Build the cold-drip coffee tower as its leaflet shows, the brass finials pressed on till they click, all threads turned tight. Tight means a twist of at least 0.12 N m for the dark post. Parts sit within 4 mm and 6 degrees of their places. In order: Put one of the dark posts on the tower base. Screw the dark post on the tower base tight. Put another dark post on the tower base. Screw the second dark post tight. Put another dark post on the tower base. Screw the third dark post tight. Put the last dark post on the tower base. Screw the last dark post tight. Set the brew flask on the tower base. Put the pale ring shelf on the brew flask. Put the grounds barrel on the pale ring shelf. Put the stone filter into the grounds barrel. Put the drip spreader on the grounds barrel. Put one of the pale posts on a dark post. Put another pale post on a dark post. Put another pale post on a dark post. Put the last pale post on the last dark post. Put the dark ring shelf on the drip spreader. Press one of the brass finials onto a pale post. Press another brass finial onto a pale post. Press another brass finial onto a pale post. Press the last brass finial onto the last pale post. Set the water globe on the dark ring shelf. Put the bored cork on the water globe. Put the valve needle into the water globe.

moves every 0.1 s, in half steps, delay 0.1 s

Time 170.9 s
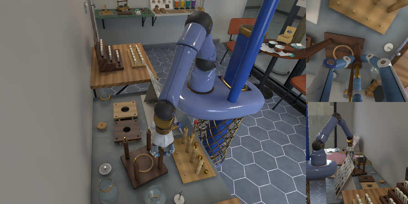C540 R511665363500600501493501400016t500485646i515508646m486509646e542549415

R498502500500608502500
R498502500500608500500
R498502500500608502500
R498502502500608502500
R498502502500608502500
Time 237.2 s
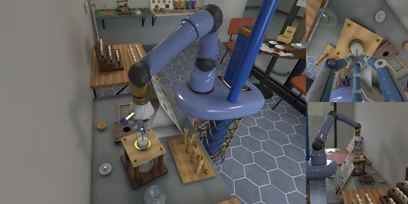C540 R491637369501600499460501592009t500487646i510506647m489506646e549544417

R500534502
R500524500
R500512500t500509496i489493494m510495495
hold
hold
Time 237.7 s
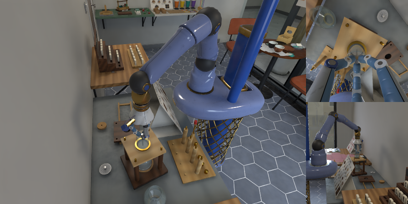C540 R491643369501600499460502592009t500487646i511506647m489506646e548546416

R500500500500498500500t500504498i494497497m505497498
Rt500500499i499500500m501500500
R500498500500498500500t500499500i501500500m499500500
R500494500t500499500i502501500m498501500
R498478500t500499500
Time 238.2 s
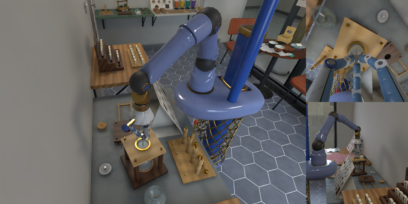C540 R491642368501600499459502591012t500485647i512507647m488507647e548545416

R492464501t500501500i499500500m501500500
R460480497498496502500t500495500i505503500m496503500
R423512490498488504500t500494500i506504500m495503500
R402540483498482504500m495503500
R402556481496480506500
